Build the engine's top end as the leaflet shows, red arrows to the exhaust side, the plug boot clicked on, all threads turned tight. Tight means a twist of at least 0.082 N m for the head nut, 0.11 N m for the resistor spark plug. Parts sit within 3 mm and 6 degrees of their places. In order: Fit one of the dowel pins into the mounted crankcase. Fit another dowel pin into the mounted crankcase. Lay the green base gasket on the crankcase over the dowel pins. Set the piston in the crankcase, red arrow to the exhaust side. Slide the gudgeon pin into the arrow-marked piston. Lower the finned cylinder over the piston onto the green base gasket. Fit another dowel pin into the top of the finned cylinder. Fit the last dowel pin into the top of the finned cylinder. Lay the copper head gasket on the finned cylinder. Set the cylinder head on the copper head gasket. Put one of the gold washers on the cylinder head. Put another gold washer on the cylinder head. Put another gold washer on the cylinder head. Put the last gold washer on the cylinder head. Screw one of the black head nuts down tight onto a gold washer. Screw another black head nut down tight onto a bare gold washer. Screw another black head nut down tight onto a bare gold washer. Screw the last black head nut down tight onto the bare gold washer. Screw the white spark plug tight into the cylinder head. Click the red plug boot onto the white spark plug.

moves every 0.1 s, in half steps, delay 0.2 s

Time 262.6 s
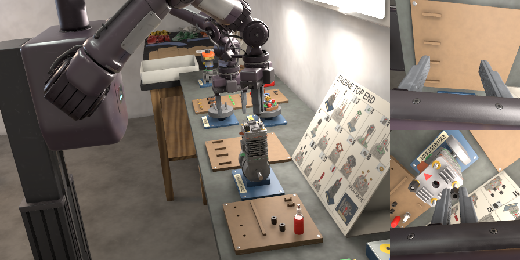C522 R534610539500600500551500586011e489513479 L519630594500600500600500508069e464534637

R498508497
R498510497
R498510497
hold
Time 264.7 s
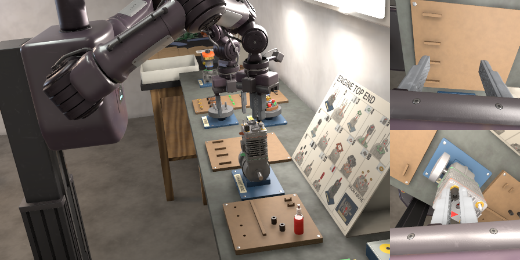C522 R534614539500600500562500421011e498526475 L519630594500600500600500508069e464534638

R497498500500604500500e501502504
R497498500500604500500e501502504
R499498498500606500500e501504504
R499498498500606500500e501504504
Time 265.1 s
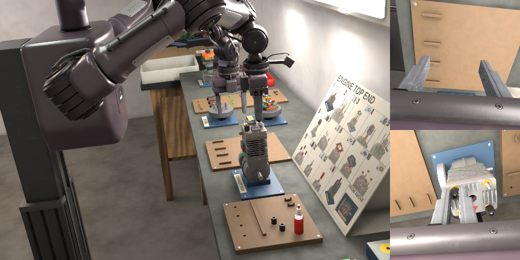C522 R534614539500600500486500401011e498526475 L519630594500600500600500508069e464534638

R499498498500606500500e501502504
R499498498500604500500e499500506
R497498500500606500500e499500506
R496498498500606500500e499500506
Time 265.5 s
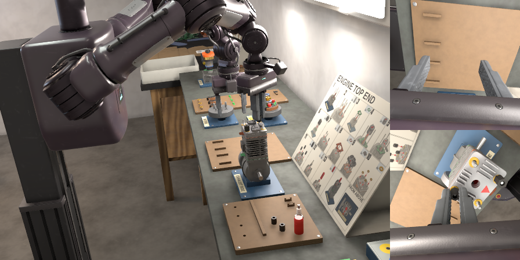C522 R534614539500600500419500442011e498526475 L519630594500600500600500508069e464534638

R496498498500604500500e504506505
R496498498500604500500e502504506
R496498498500606500500e502504506
R496498498500606500500e502504506
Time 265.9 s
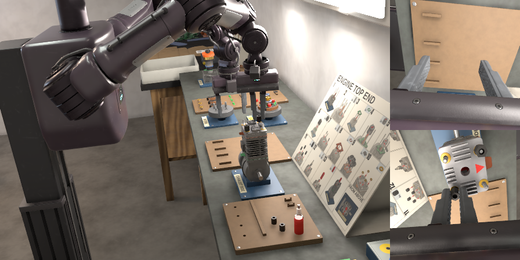C522 R534614539500600500402500518011e498526475 L519630594500600500600500508069e464534638

R496498498500598500510
R496498498500560500507
R496498498500522500500
hold
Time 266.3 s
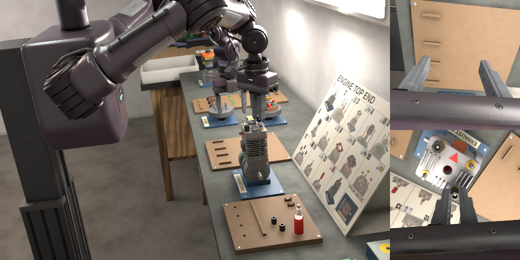C522 R534614539500600500443500582011e499527474 L519630594500600500600500508069e464534638

hold
hold
hold
hold
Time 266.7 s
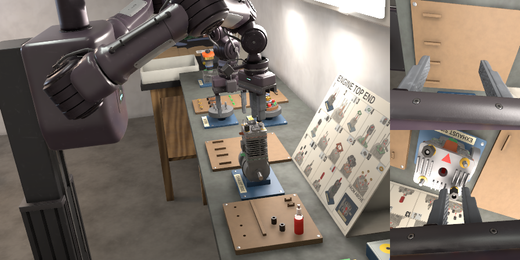C522 R534614539500600500451500587018e499528474 L519630594500600500600500508069e464534638

hold
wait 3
R498500497500454500500e492488509
R498500497500410500500
R498498497500396500500
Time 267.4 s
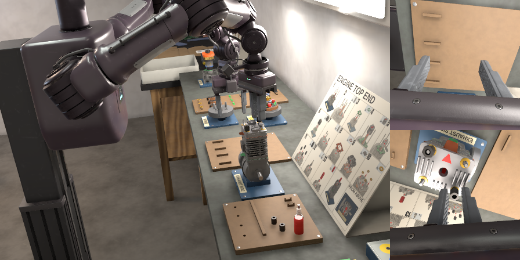C522 R534615539500600500447500585018e499528474 L519630594500600500600500508069e464534638

R498498497500394500500e485476514
R498498497500396500500
R498498497500396500500
R499498498500394500500e481476517
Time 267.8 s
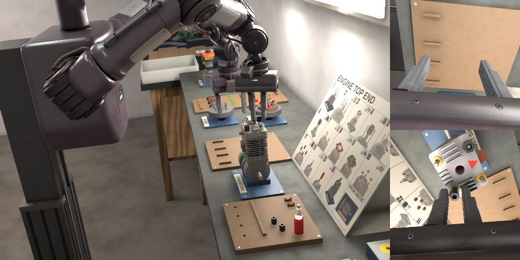C522 R534615539500600500402500522018e496522476 L519630594500600500600500508069e464534638

R499498498500396500500
R498498497500396500500
R496498498501396502500e479480519
R498498497503396500500e485486514
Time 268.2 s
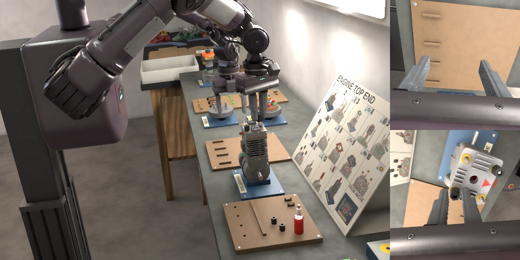C522 R534615539500600499417500445018e492517479 L519630594500600500600500508069e464534638

R498498497502394499500e496498508
R499498496500394500500e505506504
R499498498500396500500e504504505
R499500498502396499500e499502506
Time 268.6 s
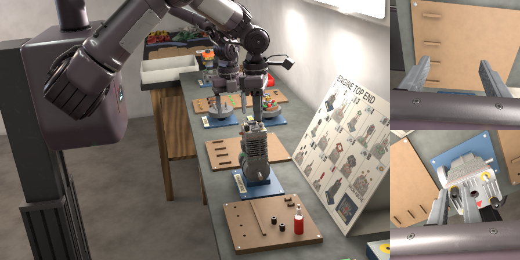C522 R534614539500600500482500402018e488513481 L519630594500600500600500508069e464534638

R498500497500394500500e501504504
R496498498500394500500e505506504
R497498500500396500500e504504502
R498498497500396500500e499502506
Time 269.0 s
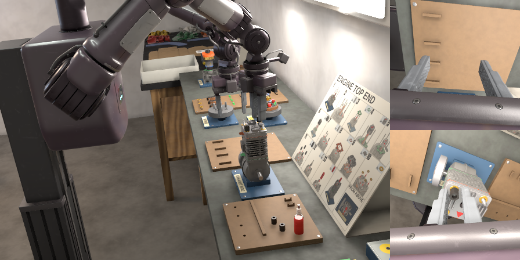C522 R534614539500600500559500419018e488513481 L519630594500600500600500508069e464534638

R498498497500394500500e501504504
R498498497500394500500e502504503
R499500498500396500500e502504503
R498500497500396500500e501504504
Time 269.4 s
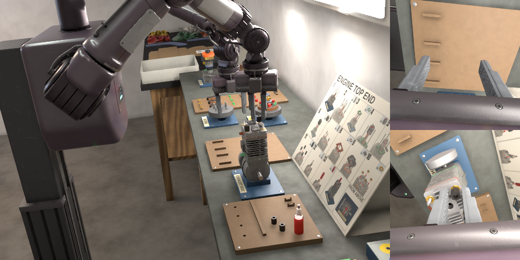C522 R534614539500600500599500486018e488513481 L519630594500600500600500508069e464534638

R498498497500394500500e502504503
R499498498500394500500
R499498498501402502500e491494514
R496498498501440502500
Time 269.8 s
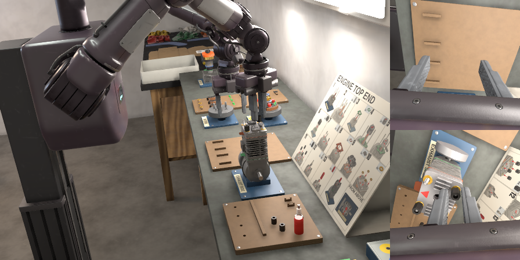C522 R534614539500600500579500562018e488513481 L519630594500600500600500508069e464534638

R496498498500480500500
hold
R498500497500500500482
hold
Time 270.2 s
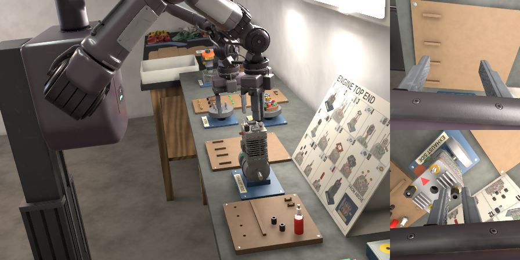C522 R534614539500600500551500586018e486511483 L519630594500600500600500508069e464534638

hold
hold
R498498497
hold
R498498497500508500500
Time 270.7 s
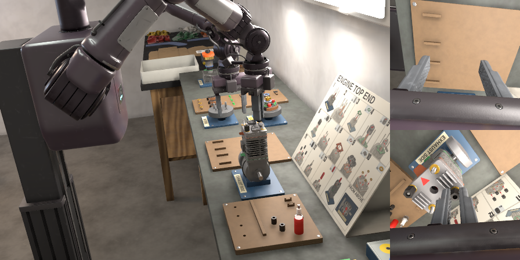C522 R534614539500600500551500586011e486512483 L519630594500600500600500508069e464534638

R498498497500546500500
R498498497500584500500
R498498497500600500500
R498498497500604500500
R498498497500606500500
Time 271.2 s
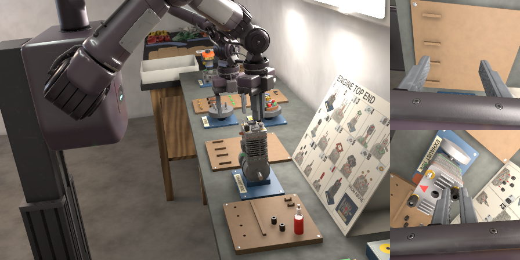C522 R534615539500600500576500564011e488514481 L519630594500600500600500508069e464534638

R498498497500606500500
R496498495500604500500
R496498495500604500500
R496498495500606500500
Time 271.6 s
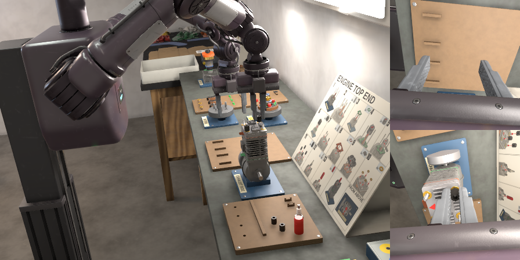C522 R534615539500600500599500489011e493519477 L519630594500600500600500508069e464534638

R496498495500606500500
R495498496500604500500e511520504
R495498496500604500500e503506508
R495498496500604500500e502502509
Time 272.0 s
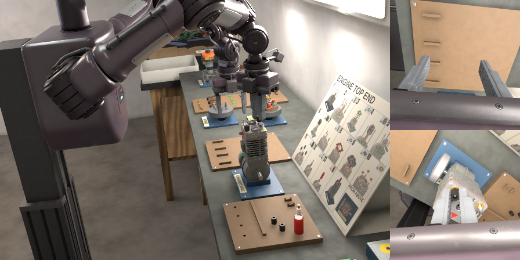C522 R534615539500600500561500421011e498525474 L519630594500600500600500508069e464534638

R495498496500604500500e503506508
R495498496500606500500e500502510
R495498496500606500500e498498514
R496498498500604500500e500502510
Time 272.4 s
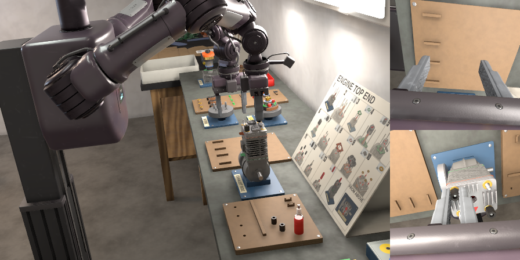C522 R534615539500600500486500401011e498526474 L519630594500600500600500508069e464534638

R496498498500604500500e500502510
R496498498500604500500e502504509
R496498498500604500500e500504507
R496498498500606500500e500502507
